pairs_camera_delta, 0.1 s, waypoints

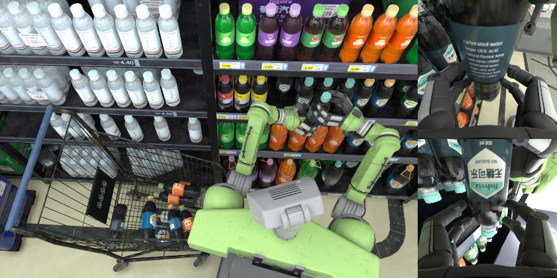R 425 -133 1335, -77 -56 30, -63 66 -40, 68, tips 18 -45 147, 18 40 147, -18 37 147, -18 -39 147. L 416 -71 1444, 91 10 40, 11 87 -48, 52, tips 18 32 146, 18 -36 146, -18 -38 146, -18 34 146. Base. Camera 2432, -5 -46 -88

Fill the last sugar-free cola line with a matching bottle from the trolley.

R: position x=-1 y=-1 z=+1 rotation rx=+0.0 ry=+0.1 rz=+0.2 grip=-10 thumb thumb_x=+0 thumb_y=+13 thumb_z=+0 index index_x=+0 index_y=+2 index_z=+0 middle middle_x=+0 middle_y=-16 middle_z=+0 ring ring_x=+0 ring_y=+16 ring_z=+0 | L: position x=+0 y=+0 z=-2 rotation rx=+0.2 ry=+0.6 rz=-0.3 grip=-14 thumb thumb_x=+0 thumb_y=-33 thumb_z=-13 index index_x=+0 index_y=+51 index_z=-23 middle middle_x=+0 middle_y=+52 middle_z=-23 ring ring_x=+0 ring_y=-49 ring_z=-23 | base forward=+0 left=+0 turn_left=+0.0
